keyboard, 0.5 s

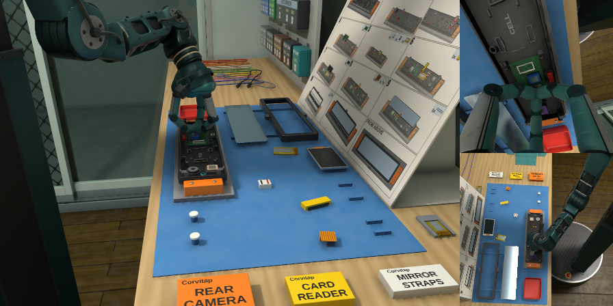R -85 332 863, 0 100 0, -75 0 66, 1, tips 0 -10 137, 7 4 139, -7 4 138. Base. Camera 370, -1 41 91, 100 2 0

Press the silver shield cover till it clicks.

> f11 x1 thumb 0 1 -1 index -4 -1 -3 middle 4 -1 -2
